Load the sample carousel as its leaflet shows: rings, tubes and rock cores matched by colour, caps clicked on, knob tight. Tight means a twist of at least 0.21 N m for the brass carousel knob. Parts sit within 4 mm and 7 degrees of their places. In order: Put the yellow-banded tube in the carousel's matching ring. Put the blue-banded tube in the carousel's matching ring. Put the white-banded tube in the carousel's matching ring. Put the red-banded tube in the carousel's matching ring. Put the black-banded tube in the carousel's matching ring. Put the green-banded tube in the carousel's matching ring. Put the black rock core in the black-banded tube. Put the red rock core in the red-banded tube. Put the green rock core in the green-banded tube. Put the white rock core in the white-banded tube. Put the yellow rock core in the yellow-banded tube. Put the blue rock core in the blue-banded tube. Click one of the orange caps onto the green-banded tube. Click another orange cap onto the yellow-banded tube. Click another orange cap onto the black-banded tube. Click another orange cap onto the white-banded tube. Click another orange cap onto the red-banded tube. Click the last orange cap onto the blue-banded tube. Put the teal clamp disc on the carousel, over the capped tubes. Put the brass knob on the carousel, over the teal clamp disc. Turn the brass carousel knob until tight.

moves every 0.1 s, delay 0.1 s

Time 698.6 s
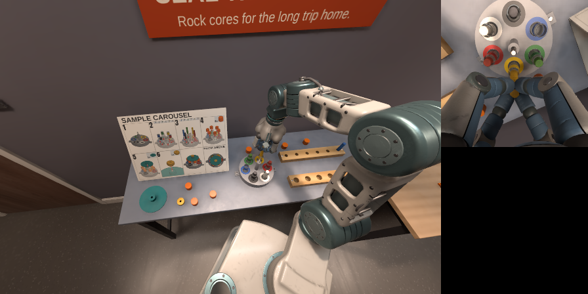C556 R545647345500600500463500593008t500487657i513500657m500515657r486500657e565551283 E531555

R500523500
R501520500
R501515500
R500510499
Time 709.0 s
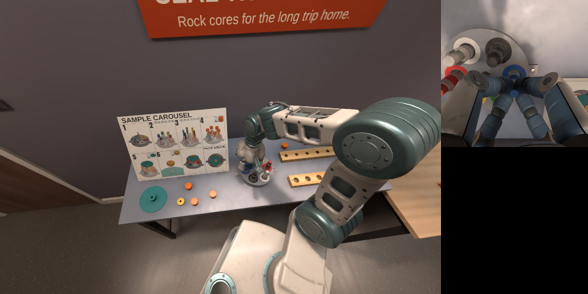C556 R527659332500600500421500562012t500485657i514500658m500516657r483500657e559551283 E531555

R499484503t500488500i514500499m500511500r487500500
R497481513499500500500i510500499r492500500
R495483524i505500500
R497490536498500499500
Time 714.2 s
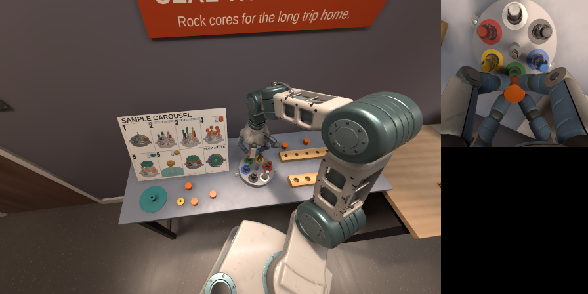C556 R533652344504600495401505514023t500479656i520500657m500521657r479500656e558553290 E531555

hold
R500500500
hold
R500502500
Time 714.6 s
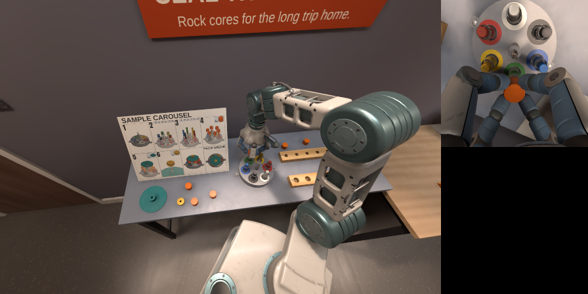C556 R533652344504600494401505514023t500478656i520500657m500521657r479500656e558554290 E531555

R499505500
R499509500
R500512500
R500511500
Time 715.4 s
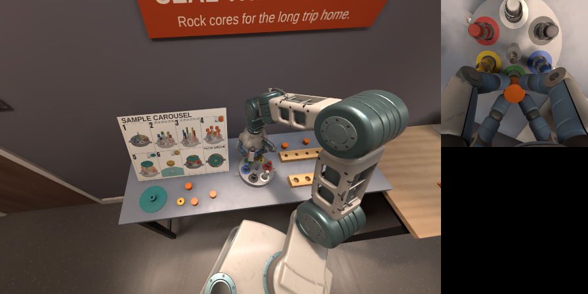C556 R532659344504600495401505514023t500478656i520500657m500521657r479500656e556555293 E531555

R501512499t500519490i470500482m499469481r528500483
Rt500522489i467500479m500467479r531500480
Rt500523487i466500477m500465477r533500478
R501506499
R501502499t500522488r532500479
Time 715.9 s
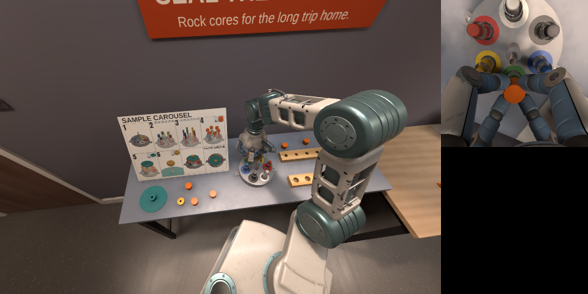C556 R532660345504600495401504514023t500479656i520500657m500520657r480500656e556555294 E531555

R501499500
R501496500
hold
Rt500518492i473500484m500472484r526500485
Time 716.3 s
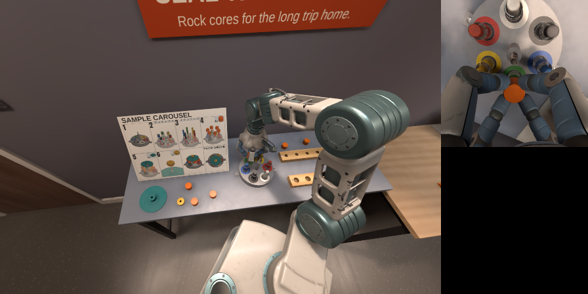C556 R532659344504600495401505514023t500479656i520500657m500520657r480500656e556555293 E531555

R500499500t500516493i475500486m500475486r523500487
hold
Rt500512494i481500490m500480490r518500491
R500501500t500504498i493500497m500493497r506500497
R500503500t500499500i501500500m500501500r499500500
Rt500497500i503500500m500503500r497500500
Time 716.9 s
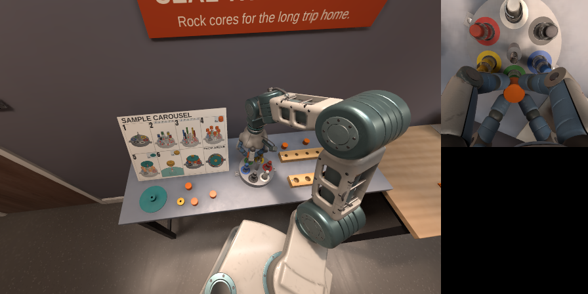C556 R532658344504600495401505514024t500478657i521500657m500521657r479500657e556555293 E531555

R500499499t500497500i503500500m500503500r497500500
R501489500
R505480502500501500500i502500500m500503500
R516477508500505500500i503500500r498500500
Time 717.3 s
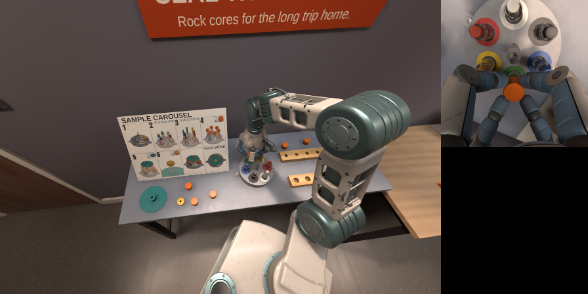C556 R533657344504600495401505514031t500474657i524500657m500524657r475500657e557554292 E531555

R529480515501509500500t500499500m500502500
R541489521502512500500i502500500r498500500
R548498524502514501500m500501500e521505507
R550505525502515501500i501500500e521508512
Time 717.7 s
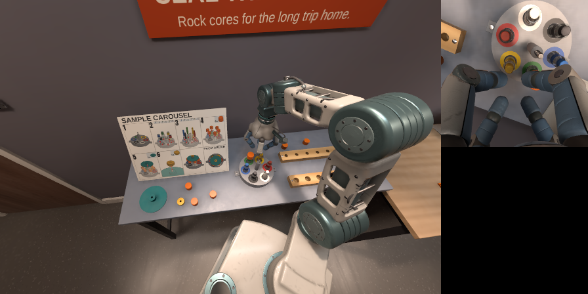C556 R543649350503600496403504526034t500474657i526500657m500527657r474500657e562553290 E531555

R550510525502515500500t500499501
R548513524502514500500
R548516524502514501500
R545518522502513501500
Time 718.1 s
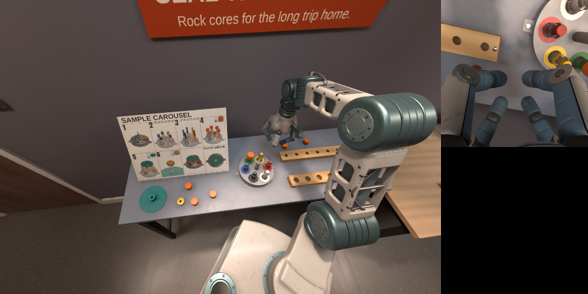C556 R564653360502600497411503546036t500473658i527500657m500527657r473500657e570557297 E531555

R539519519502512500500
R527517514502508500500
R517514509502505500500
R508508504
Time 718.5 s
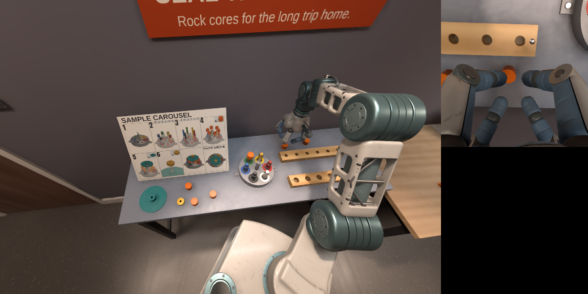C556 R581660368500600499420501560036t500472658i527500657m500527657r473500657e577563304 E531555

R502503501
hold
hold
R499510499t500498500i502500500m500502500r498500501
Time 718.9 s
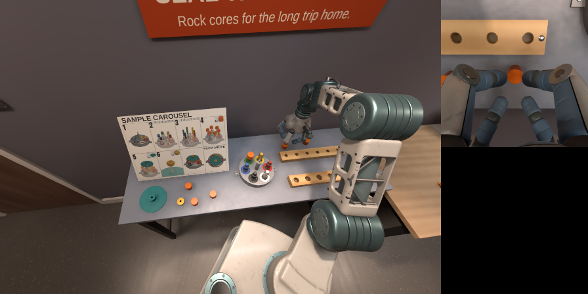C556 R583662369500600500421500562036t500472658i527500657m500527657r473500657e578564305 E531555

R499520498
R500524499m500502500
R500522500
R500518499r499500500
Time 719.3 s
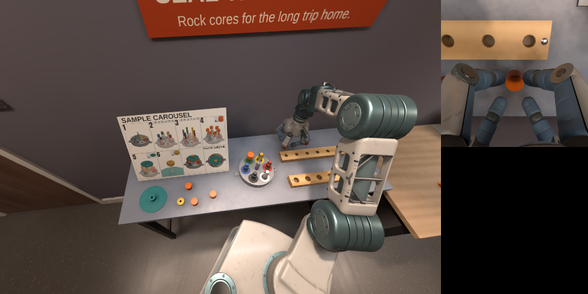C556 R583669369500600500421500562039t500471658i529500657m500529657r472500658e578566308 E531555

R500513500
R500507500
hold
hold
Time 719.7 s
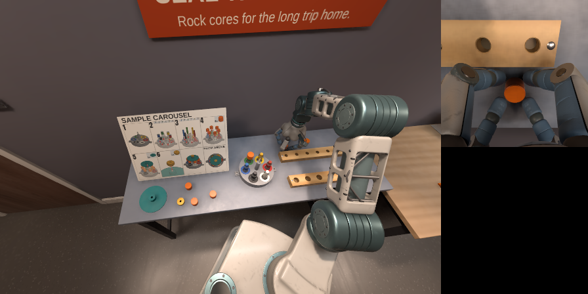C556 R583675369500600500421500562040t500470658i529500657m500529657r471500658e578568310 E531555

hold
Rt500506500i495500500m500495500r506500500
hold
Rt500506500i495500500m500495500r506500500
Rt500506500i495500500m500495500r506500500
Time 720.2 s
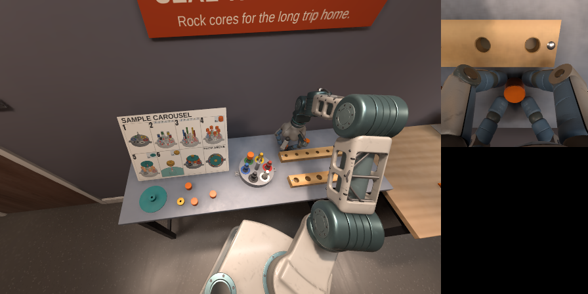C556 R583675369500600500421500562033t500475658i526500657m500526657r474500658e578568310 E531555

Rt500506500i495500500m500495500r506500500
Rt500506500i495500500m500498500r506500500
Rt500506497i493500497m500492497r508500496
Rt500514491i479500488m500478488r522500487
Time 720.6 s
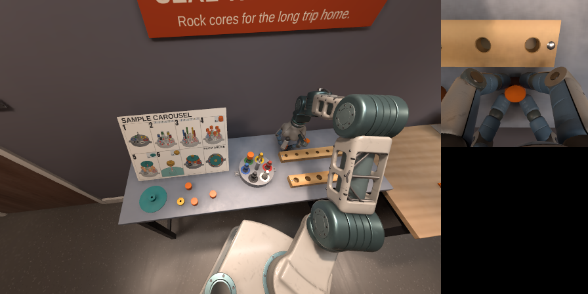C556 R583675369500600500421500562025t500479659i523500658m500524658r478500659e578568310 E531555

Rt500522485i467500478m500466478r534500477
Rt500524485i465500476m500464476r536500475
R498495499500501500500t500523487
R495486496i466500478r535500477
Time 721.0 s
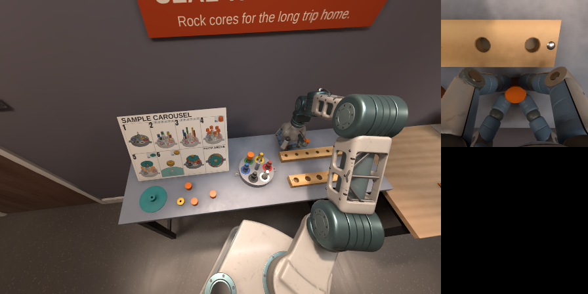C556 R582675369500600500421500562022t500481656i521500657m500522657r480500657e578568310 E531555

R486477491500503500500
R475471484500505500500
R466468479500506500500
R462469476499507500500
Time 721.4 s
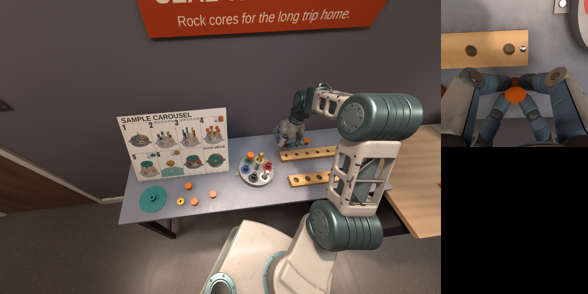C556 R575665364500600501425500566022t500481656i521500657m500522657r480500657e575562304 E531555

R461472474499508500500
R459474474499508500500
R459478474499507501500
R460484475499507501500
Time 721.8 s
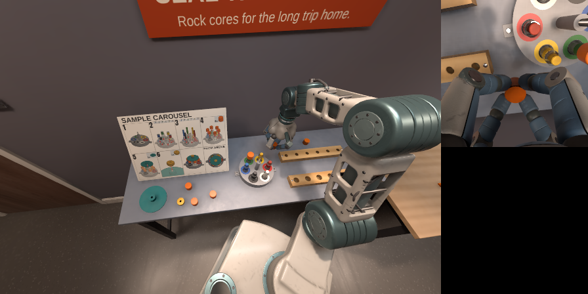C556 R558653353501600501433500574022t500481656i521500657m500522657r480500657e569554291 E531555

R468494480499506500500
R478504486499504500500
R488508493
R496505497
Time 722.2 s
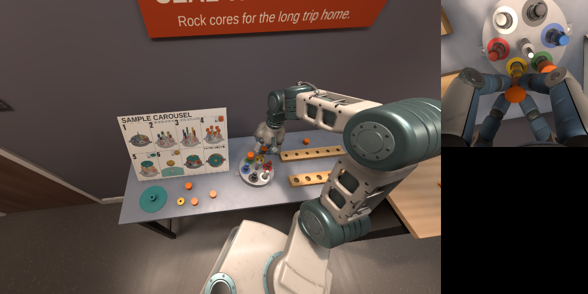C556 R546652346500600500438500579022t500481656i521500657m500522657r480500657e565552285 E531555

hold
Rt500522488i466501477r535501476
hold
R500501500500501500500
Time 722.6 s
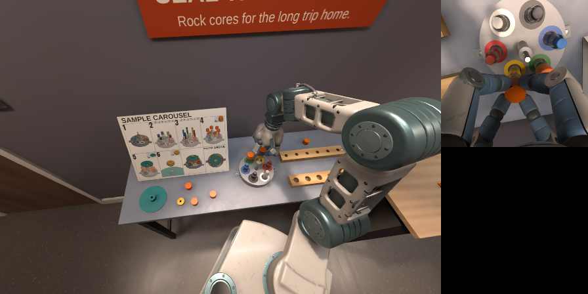C556 R545652345500600500438500579022t500481656i521500657m500522657r480500657e564552285 E531555

R500503500
R501507500
R501511500
R500513500
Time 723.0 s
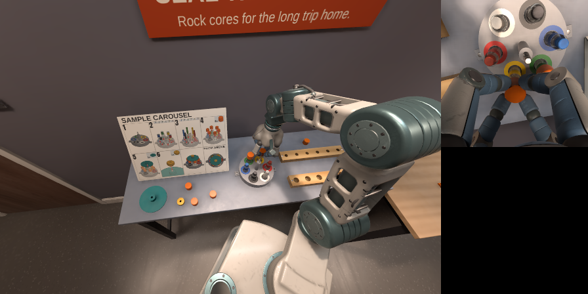C556 R546654345500600500439500579022t500481656i521500657m500522657r480500657e564552286 E531555

R500511500
R500509500
R500508500
R500509500
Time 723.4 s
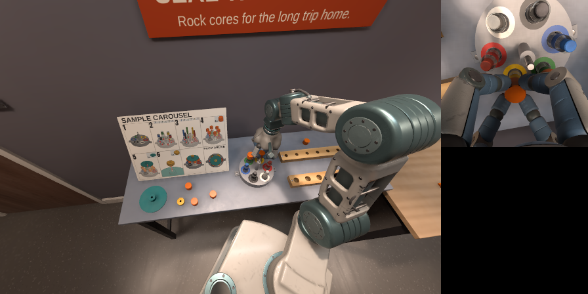C556 R546659346500600500439500579022t500481656i521500657m500522657r480500657e563553289 E531555

R501511499
R501512499t500523487
hold
R500509499
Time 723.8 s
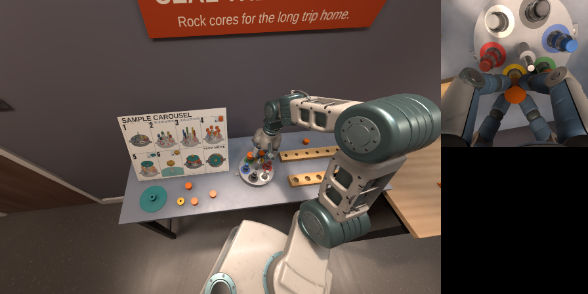C556 R546659346500600501439499579022t500481656i521500656m500521657r480500657e563553290 E531555

R501505499
R501501499
R501498499
R500497499
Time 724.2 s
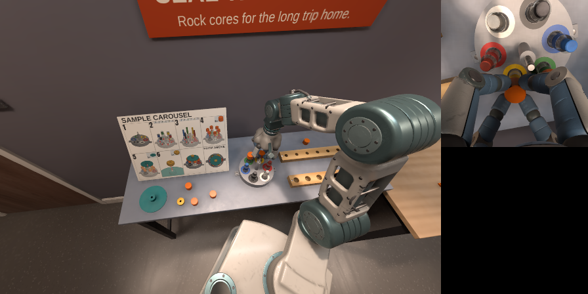C556 R546659346500600500439500579022t500481656i521500657m500522657r480500657e563553289 E531555

R500497500
hold
hold
hold
R500501500t500512494i482500491m500481491r519500490
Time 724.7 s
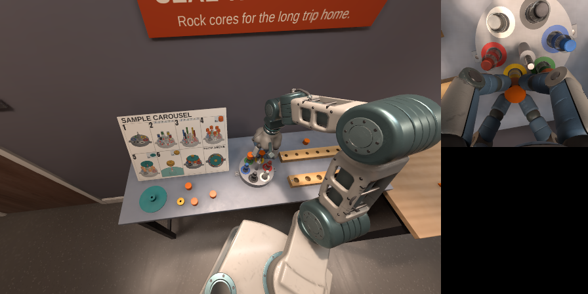C556 R546658345500600500439500579022t500481656i521500657m500522657r480500657e563553288 E531555

R500502500t500501500i500500499m500499500r499500500
R500502499t500498500i502500500m500502500r498500500
R500499499t500496500i504500500m500504500r496500500
R500490499t500496499
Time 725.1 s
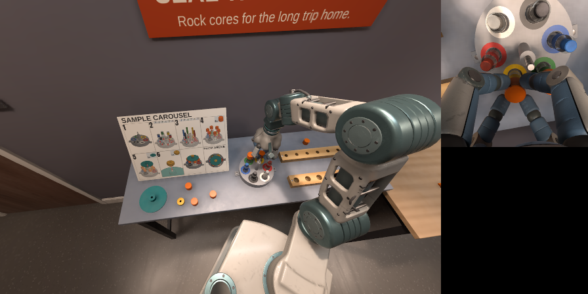C556 R546659345500600500439500579027t500478657i523500657m500524658r478500658e563553288 E531555

R498480499r497500500
R493469495500499500500t500497500r497500500
R485465490500498500500t500498501i501500500m500501500
R474470481500496500500t500498501i502500500r498500500
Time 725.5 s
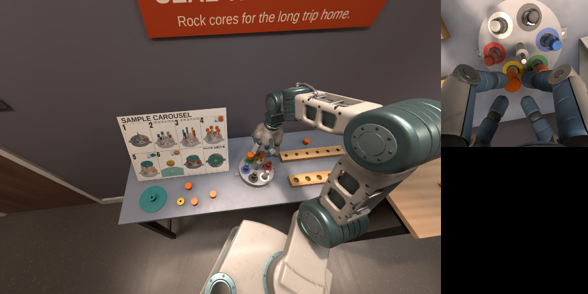C556 R544649344500600500438500579033t500475656i526500657m500526657r474500657e564551284 E531555

R465480475500495500500
R459492470499495500500
R457501469499495500500
R458508469499494500500t500499500
